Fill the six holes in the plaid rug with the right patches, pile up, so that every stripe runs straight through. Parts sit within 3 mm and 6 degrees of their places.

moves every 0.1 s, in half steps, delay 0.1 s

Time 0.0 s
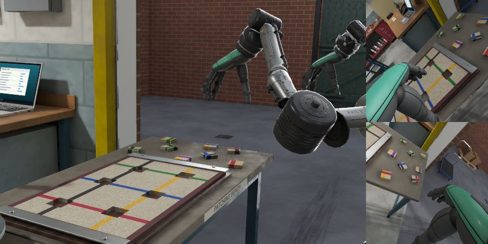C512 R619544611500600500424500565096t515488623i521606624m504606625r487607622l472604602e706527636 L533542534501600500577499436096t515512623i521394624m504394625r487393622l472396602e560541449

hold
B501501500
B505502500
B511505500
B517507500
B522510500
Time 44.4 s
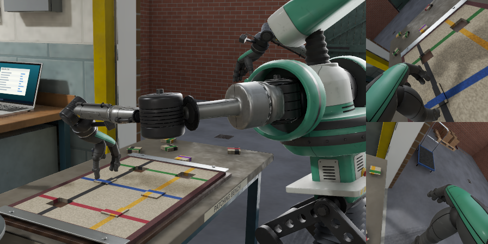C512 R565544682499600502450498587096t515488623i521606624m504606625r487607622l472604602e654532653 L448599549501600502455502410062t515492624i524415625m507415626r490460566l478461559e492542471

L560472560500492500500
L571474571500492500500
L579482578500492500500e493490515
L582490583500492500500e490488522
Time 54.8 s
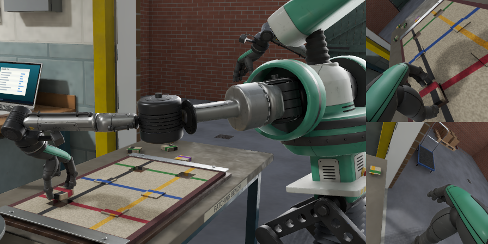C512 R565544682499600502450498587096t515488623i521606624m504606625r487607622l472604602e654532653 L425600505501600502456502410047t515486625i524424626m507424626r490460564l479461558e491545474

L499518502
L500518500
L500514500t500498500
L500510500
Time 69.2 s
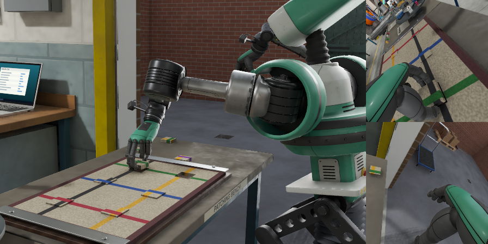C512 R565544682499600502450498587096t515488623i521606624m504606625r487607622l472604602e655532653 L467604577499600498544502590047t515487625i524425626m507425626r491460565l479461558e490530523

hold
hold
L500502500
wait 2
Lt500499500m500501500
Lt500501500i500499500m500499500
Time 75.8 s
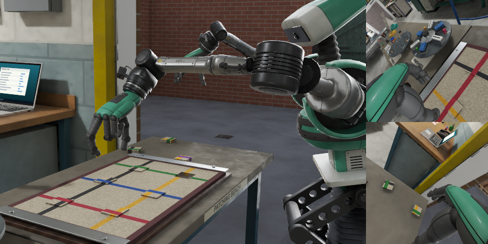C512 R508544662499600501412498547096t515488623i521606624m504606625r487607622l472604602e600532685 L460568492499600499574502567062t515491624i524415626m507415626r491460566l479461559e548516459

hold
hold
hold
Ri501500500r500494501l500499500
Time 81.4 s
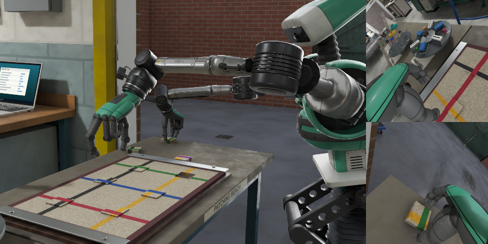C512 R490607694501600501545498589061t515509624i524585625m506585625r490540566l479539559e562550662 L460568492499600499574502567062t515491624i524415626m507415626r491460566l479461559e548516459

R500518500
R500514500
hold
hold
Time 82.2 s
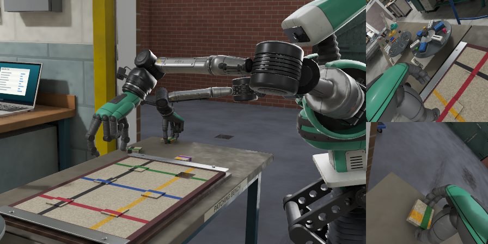C512 R490609694501600501545499589052t515513624i524580625m506580625r490540566l479539559e562551662 L460568492499600499574502567062t515491624i524415626m507415626r491460566l479461559e548516459

R500498500t500501500i500499500m500499500
Rt500501500i500499500m500499500
Rt500501500r500500499l500500499
hold
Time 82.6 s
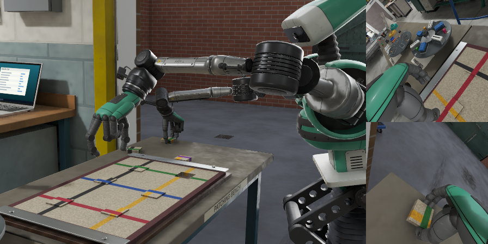C512 R490609694501600501545498589049t515514624i524578625m506578625r490540565l479539559e562551661 L460568492499600499574502567062t515491624i524415626m507415626r491460566l479461559e548516459

Rt500502500i500499500m500499500r500500501l500500501
Rr500500501l500500501
R500494500r500501500
R500490500m500499500r500500499l500500499
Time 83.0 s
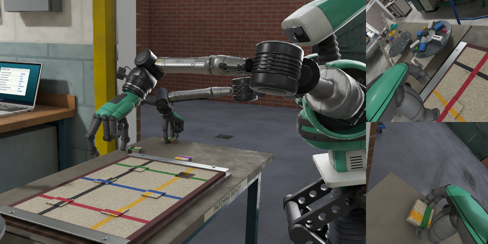C512 R490609694501600501545498589048t515515624i524578625m506578625r490540566l479539560e562551661 L460568492499600499574502567062t515491624i524415626m507415626r491460566l479461559e548516459

R502482501i500499500
R502474501r500500499
R500466500
R500466500
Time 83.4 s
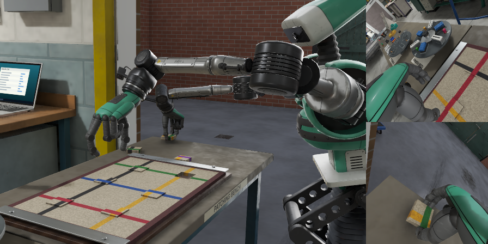C512 R490604694501600501545498589047t515515625i524577625m506578626r490540565l478539559e563549662 L460568492499600499574502567062t515491624i524415626m507415626r491460566l479461559e548516459

R500476500
hold
hold
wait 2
R504490482500506500500
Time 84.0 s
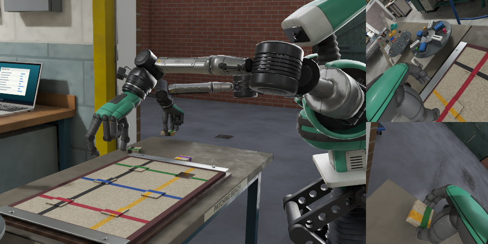C512 R490601694501600501545498589047t515515625i524577625m506578626r490540565l478539559e563548663 L460568492499600499574502567062t515491624i524415626m507415626r491460566l479461559e548516459

R506480462500514500500
R508470437500522500500
R510468421500528500500e482478483
R509470404500532500500e476450477
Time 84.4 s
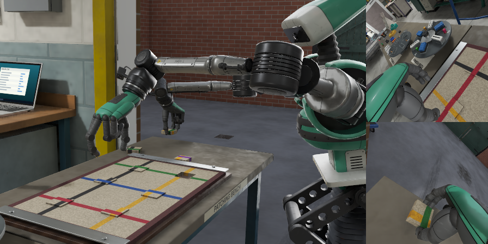C512 R491597685501600501555499584047t515515625i524577625m506578626r490540565l478539559e561546661 L460568492499600499574502567062t515491624i524415626m507415626r491460566l479461559e548516459

R514476395501536498500e472432470
R517484394501538498500e471436461
R517494394499538497500e473450455
R516498391498538499500e474462453
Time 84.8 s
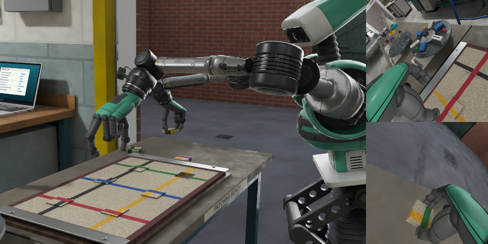C512 R493593663501600502574498567047t515515625i524577625m506578626r490540565l478539559e555533654 L460568492499600499574502567062t515491624i524415626m507415626r491460566l479461559e548516459

R516500391498540499500e474472451
R514498391498540499500e476482452
R514498391498538499500e478488452
R516500389498538499500e479498457
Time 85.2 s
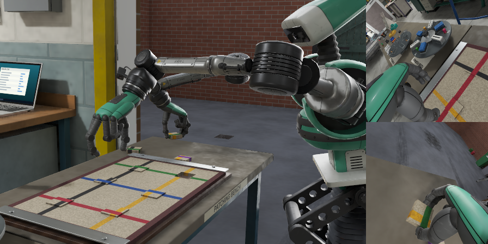C512 R495593640501600501590498544047t515515625i524577625m506578626r490540565l478539559e551529644 L460568492499600499574502567062t515491624i524415626m507415626r491460566l479461559e548516459

R516498391498538499500e481494456
R516500391498540499500e485494457
R514498391500540500500
R514500389500538500500
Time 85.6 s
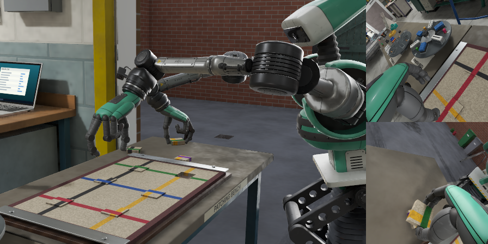C512 R498593618501600501598498518047t515515625i524577625m506578626r490540565l478539559e547528636 L460568492499600499574502567062t515491624i524415626m507415626r491460566l479461559e548516459

R514500389498538499500
R514500389497538501500
R514502391497540501500t501502500
R514506391498540499500
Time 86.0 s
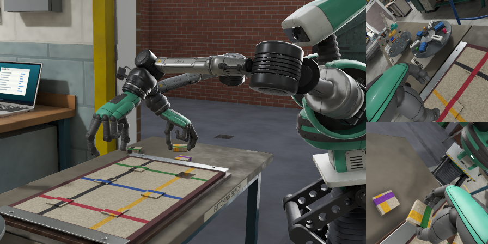C512 R501593595502600501600498491047t515515625i524577625m506578626r490540565l478539559e545530628 L460568492499600499574502567062t515491624i524415626m507415626r491460566l479461559e548516459

R514510391498538499500
R514516397499536502500
R513518405497532501500t500501500
R509518425497526501500
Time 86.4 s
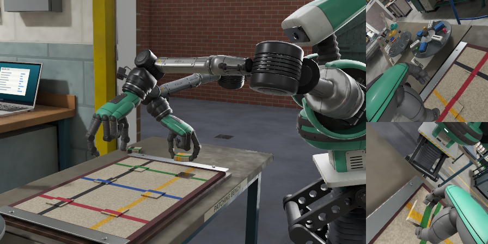C512 R503596573502600500594498466047t515515625i524577625m506578626r490540564l478539559e544533621 L460568492499600499574502567062t515491624i524415626m507415626r491460566l479461559e548516459

R506516445498520499500
R504510470499512502500
Rt499502500
hold
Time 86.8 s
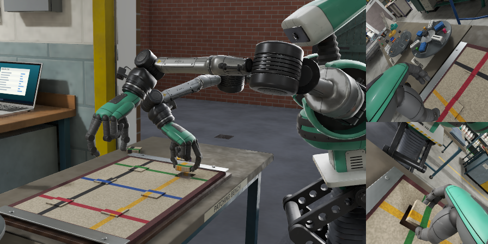C512 R504598563502600500589499455047t515515625i524577625m506578626r490540564l478539559e544535619 L460568492499600499574502567062t515491624i524415626m507415626r491460566l479461559e548516459

R499498502498500499500
hold
hold
R499504502t501501500
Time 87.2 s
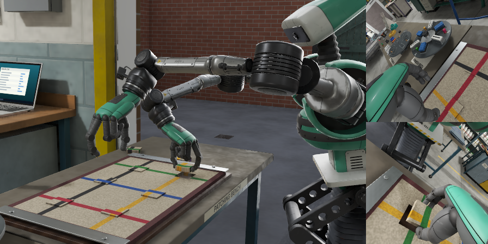C512 R504598564502600499589498454047t514515625i524577625m506578626r490540564l478539559e544535619 L460568492499600499574502567062t515491624i524415626m507415626r491460566l479461559e548516459

R500508506500502500500
R499512508500504500500
R499512510
R498514506500502500500t500501500
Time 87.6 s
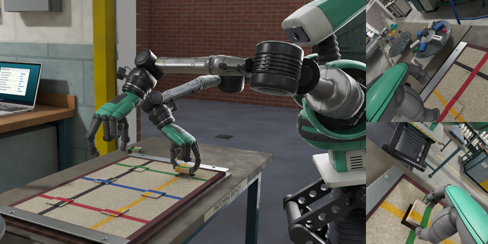C512 R504600565502600499588498453047t515515625i524577625m506578626r490540564l478539559e544536620 L460568492499600499574502567062t515491624i524415626m507415626r491460566l479461559e548516459

R499516502
R501516498
R501512498
hold
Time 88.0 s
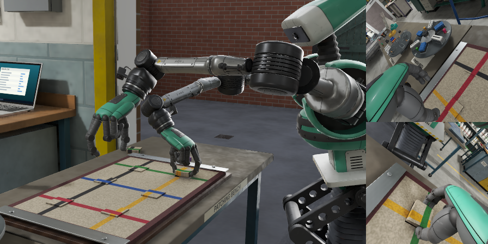C512 R503603565502600499588498452047t515515625i524577625m506578626r490540564l478539559e544537620 L460568492499600499574502567062t515491624i524415626m507415626r491460566l479461559e548516459

hold
R501500503
hold
R501498503t500499500i500501500m500501500
Rt501498500i500502500m500502500
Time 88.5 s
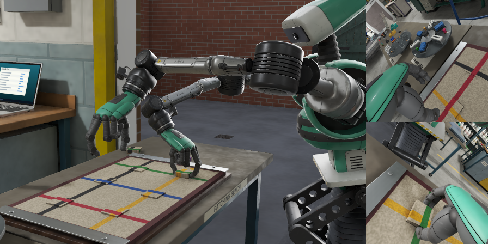C512 R503604565502600499588498453047t515515625i524577625m506578626r490540564l478539559e544537620 L460568492499600499574502567062t515491624i524415626m507415626r491460566l479461559e548516459

Rt501497500i500503500m500503500
Rt500497500i500504500m500504500
R500494500t500495500i500506500m500506500r500500501l500500501
R500488500
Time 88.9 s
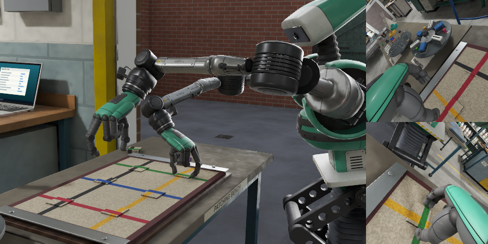C512 R503603565502600499588498452055t515512625i524581625m506582626r490540565l478539559e544537620 L460568492499600499574502567062t515491624i524415626m507415626r491460566l479461559e548516459

R500480500r500500501
R502474501
R502480501l501500500
hold
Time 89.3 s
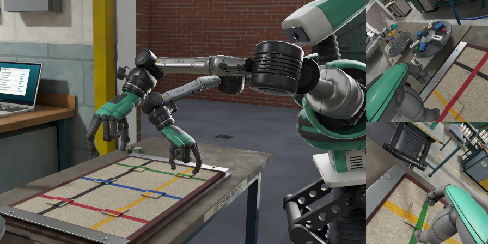C512 R504599565502600499588498453061t515509625i524585625m506585626r490540566l478539559e544535621 L460568492499600499574502567062t515491624i524415626m507415626r491460566l479461559e548516459

R500500500
hold
R502498501t500497500i500503500m500503500
R510484508500506500500t500491500i500509500m500509500
R521468520500512500500t500487500i500512500m500512500
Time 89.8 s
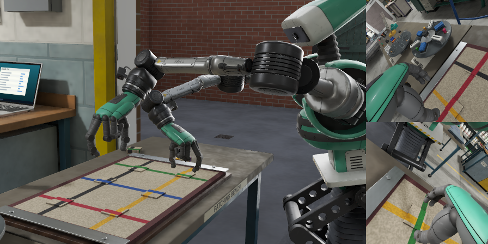C512 R504599566502600499588498452065t515507625i524587626m506587626r490540566l479539559e544534623 L460568492499600499574502567062t515492624i524415626m507415626r491460566l479461559e548516459

R537454534500520500500
R550446544500526500500
R560438554500530500500
R564434560500534500500
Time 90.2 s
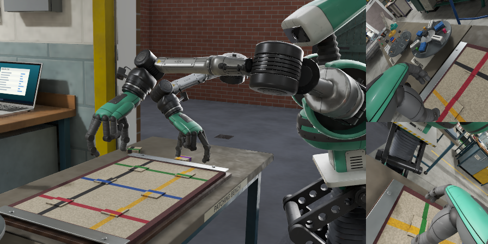C512 R512589573501600499579499439088t515495625i524598626m506598626r490540566l479539559e550525642 L460568492499600499574502567062t515491624i524415626m507415626r491460566l479461559e548516459

R568436561501536498500
R570442562501538498500
R571450564501538498500
R571456564501538498500
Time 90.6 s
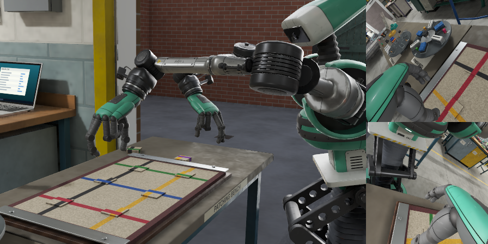C512 R526576585500600499561499421088t515495625i524598626m506598626r490540566l479539559e567518664 L460568492499600499574502567062t515491624i524415626m507415626r491460566l479461559e548516459

R571464564501538498500e604488580
R570470562501538498500e610500573
R565478558500536500500
R560486554500532500500
